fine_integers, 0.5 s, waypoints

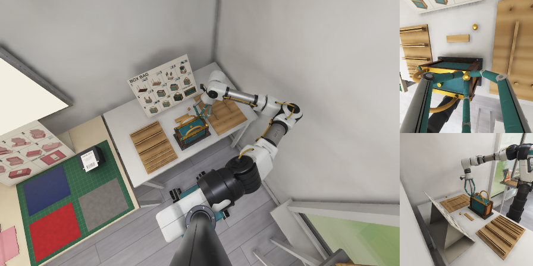R 461 -288 150, 0 31 -95, -50 -82 -27, 17, tips 0 -14 199, 13 7 199, -13 8 199. Base. Camera 31 -38 1119, 31 -18 -93, -50 -87 0
46110,-28802,15026,-27326,7374,1158,1650,0,-1432,19878,1261,722,19891,-1307,757,19943,0,0,0

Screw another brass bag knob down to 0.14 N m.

46134,-28794,14993,-28016,-3167,-529,2068,0,-1646,19878,1425,818,19794,-1453,848,19940,64,5,-1
